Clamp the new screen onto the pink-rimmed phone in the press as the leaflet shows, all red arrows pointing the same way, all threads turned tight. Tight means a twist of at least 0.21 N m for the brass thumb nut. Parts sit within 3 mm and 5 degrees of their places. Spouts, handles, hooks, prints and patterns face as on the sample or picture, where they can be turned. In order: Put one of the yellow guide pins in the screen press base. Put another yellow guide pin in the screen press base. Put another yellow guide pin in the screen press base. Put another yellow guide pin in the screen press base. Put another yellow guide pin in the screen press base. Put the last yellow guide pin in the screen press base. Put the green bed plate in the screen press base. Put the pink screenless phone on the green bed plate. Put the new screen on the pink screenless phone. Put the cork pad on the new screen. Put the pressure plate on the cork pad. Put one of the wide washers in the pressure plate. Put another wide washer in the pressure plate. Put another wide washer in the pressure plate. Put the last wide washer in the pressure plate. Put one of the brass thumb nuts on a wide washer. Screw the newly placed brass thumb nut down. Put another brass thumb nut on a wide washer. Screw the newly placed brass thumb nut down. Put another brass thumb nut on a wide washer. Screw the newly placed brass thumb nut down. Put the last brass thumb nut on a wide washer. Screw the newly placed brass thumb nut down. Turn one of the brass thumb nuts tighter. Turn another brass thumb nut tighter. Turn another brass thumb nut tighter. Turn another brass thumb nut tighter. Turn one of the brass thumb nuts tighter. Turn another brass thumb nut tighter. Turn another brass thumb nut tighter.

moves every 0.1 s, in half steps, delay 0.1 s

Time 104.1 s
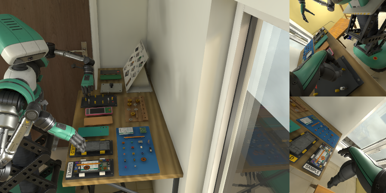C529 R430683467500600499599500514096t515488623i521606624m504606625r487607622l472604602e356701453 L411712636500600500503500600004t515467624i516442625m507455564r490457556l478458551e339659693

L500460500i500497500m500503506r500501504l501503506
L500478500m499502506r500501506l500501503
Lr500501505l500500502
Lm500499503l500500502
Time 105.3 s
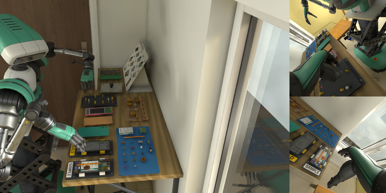C529 R430683467500600499599500514096t515488623i521606624m504606625r487607622l472604602e356701453 L411706635500600500503500600008t515470624i516437626m506457574r490460566l479460559e339658693

Lt500534500i504469500m498463547
Lt500532497i508469497m499442539
Lt501521496i506480496m502456518
Li505491497m502474502
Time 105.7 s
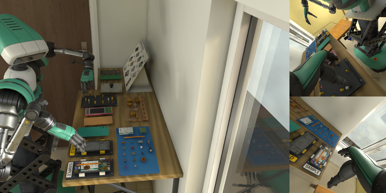C529 R430683467500600499599500514096t515488623i521606624m504606625r487607622l472604602e356701453 L411706635500600500503500600073t515502626i519404627m504424622r490460566l479461560e339658693

Lm502488499
Li501497499
hold
hold
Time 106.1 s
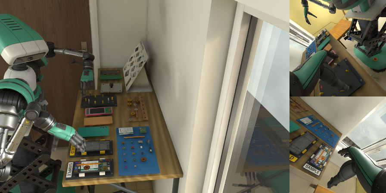C529 R430683467500600499599500514096t515488623i521606624m504606625r487607622l472604602e356701453 L411706635500600500503500600096t515512623i524398626m506395625r490460566l479461560e339658693

L500498500t500498501i500499500m500501500
L500492504500494500500t500491501i500504500m500506500
L502486510500488500500
L505488520500480500500t500493501i500505500m500506500
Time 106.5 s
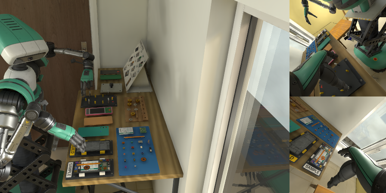C529 R430683467500600499599500514096t515488623i521606624m504606625r487607622l472604602e356701453 L411705636500600500502500600096t515510624i524398625m506396625r490460566l479461560e339657693

L509494528500472500500i500501500m500501500
L511496534500464500500t500494501i500504501m500504501r500500499l500500499
L512496537500462500500t499500500i500502500m500503500r500500501l500499500
L512498539500462500500t500501500r500500501
